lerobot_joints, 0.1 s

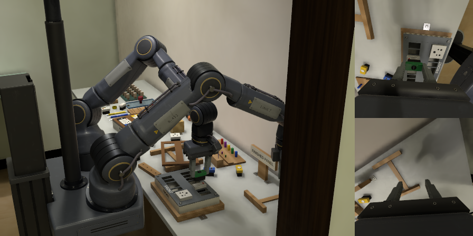R joints -3 51 -19 65 -6 63 18, 601 -289 870, 0 0 -100, -40 -92 0, 60. L joints -34 59 22 86 -39 66 -15, 376 -122 876, -1 12 -99, -100 -1 1, 43. Torso joints 485. Base. Camera -200 -1285 1576, 37 86 -36, 92 -40 -2
{"right_j1.pos": -3.2, "right_j2.pos": 51.3, "right_j3.pos": -18.8, "right_j4.pos": 64.8, "right_j5.pos": -5.8, "right_j6.pos": 62.5, "right_j7.pos": 17.7, "right_grip.pos": 55, "left_j1.pos": -33.7, "left_j2.pos": 58.5, "left_j3.pos": 21.8, "left_j4.pos": 86.4, "left_j5.pos": -39.2, "left_j6.pos": 66.2, "left_j7.pos": -15.2, "left_grip.pos": 39, "t1.pos": 484.9, "forward.pos": 0.0, "left.pos": 0.0, "turn_left.pos": 0.0}

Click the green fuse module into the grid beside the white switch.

{"right_j1.pos": -3.2, "right_j2.pos": 51.4, "right_j3.pos": -18.8, "right_j4.pos": 64.7, "right_j5.pos": -5.8, "right_j6.pos": 62.5, "right_j7.pos": 17.7, "right_grip.pos": 55, "left_j1.pos": -34.8, "left_j2.pos": 62.2, "left_j3.pos": 22.2, "left_j4.pos": 82.8, "left_j5.pos": -40.3, "left_j6.pos": 66.2, "left_j7.pos": -14.3, "left_grip.pos": 30, "t1.pos": 485.1, "forward.pos": -0.1, "left.pos": 0.2, "turn_left.pos": 0.0}
